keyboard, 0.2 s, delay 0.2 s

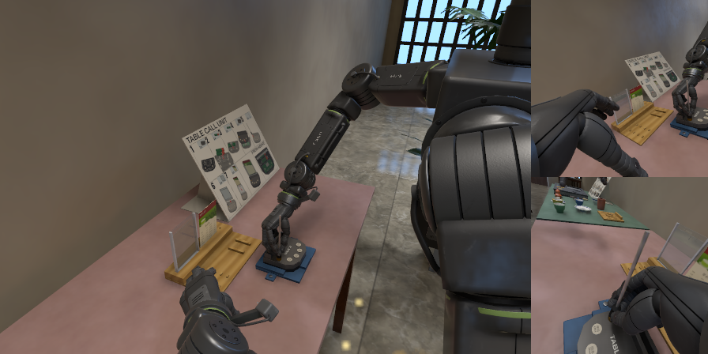R 40 567 666, 17 90 -40, -92 0 -39, 3, tips 9 33 103, 21 46 105, 4 50 106, -9 36 47, -18 35 42. L -69 448 408, 22 78 58, 59 36 -72, 81, tips 13 10 103, 18 -89 104, 3 -89 105, -11 -90 102, -24 -88 86. Base. Camera 630, 0 47 88, 100 0 0

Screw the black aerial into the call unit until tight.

R> s1 e1 x3 thumb 1 -1 0
